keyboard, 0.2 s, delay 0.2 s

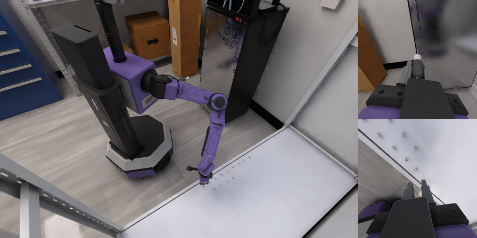R 118 1050 397, 0 100 0, -7 0 -100, 23. L 9 914 1230, 86 1 51, 48 33 -81, 29. Base. Camera 1312, -2 76 65, 100 3 0

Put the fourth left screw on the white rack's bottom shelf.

L> d2 r1 w1 i5 j3 x10
